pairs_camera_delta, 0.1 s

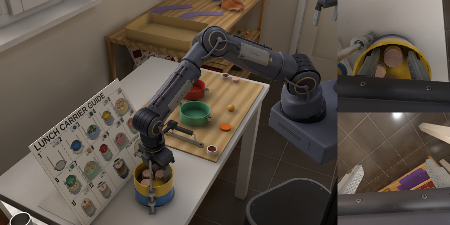R 716 -420 1691, 1 82 58, -88 28 -39, 110. L -24 190 1183, 15 72 67, 67 42 -61, 49. Base. Camera 918, -1 -82 -58

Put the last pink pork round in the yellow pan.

R: position x=+0 y=+0 z=+0 rotation rx=+0.0 ry=+0.0 rz=+0.1 | L: position x=-1 y=-32 z=-22 rotation rx=-0.1 ry=-0.1 rz=+0.0 | base forward=+0 left=+0 turn_left=+0.0
